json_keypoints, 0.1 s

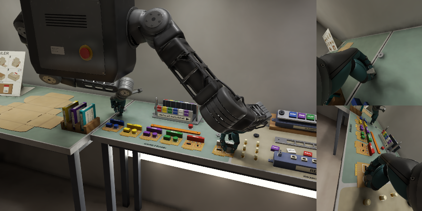R 276 -482 19, 0 0 -100, 51 86 0, 17, tips 13 29 124, 26 58 125, 7 63 124, -10 43 56. L 442 128 27, 6 8 -99, -58 -81 -10, 14, tips 14 -33 124, 23 -61 125, 6 -63 125, -10 -43 56. Base. Camera -816 -567 650, 87 32 -38, 35 -94 0
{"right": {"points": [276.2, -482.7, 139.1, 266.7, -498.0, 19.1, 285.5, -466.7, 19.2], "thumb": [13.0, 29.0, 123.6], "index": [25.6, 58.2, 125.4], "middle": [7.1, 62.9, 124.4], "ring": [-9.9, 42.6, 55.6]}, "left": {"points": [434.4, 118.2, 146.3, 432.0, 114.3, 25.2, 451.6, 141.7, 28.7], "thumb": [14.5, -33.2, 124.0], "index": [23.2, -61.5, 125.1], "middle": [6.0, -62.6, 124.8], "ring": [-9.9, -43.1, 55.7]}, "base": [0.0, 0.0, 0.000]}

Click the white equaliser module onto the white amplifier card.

{"right": {"points": [275.2, -484.5, 150.1, 263.5, -502.8, 30.1, 285.9, -465.4, 30.2], "thumb": [13.0, 25.0, 123.6], "index": [25.6, 63.2, 125.4], "middle": [7.1, 66.9, 124.4], "ring": [-9.8, 42.0, 55.8]}, "left": {"points": [406.5, 110.2, 163.3, 408.0, 112.0, 42.9, 419.7, 128.3, 45.0], "thumb": [16.7, -53.0, 116.9], "index": [21.8, -51.5, 121.7], "middle": [5.6, -54.0, 121.6], "ring": [-9.9, -43.1, 55.6]}, "base": [0.1, -0.2, 0.000]}
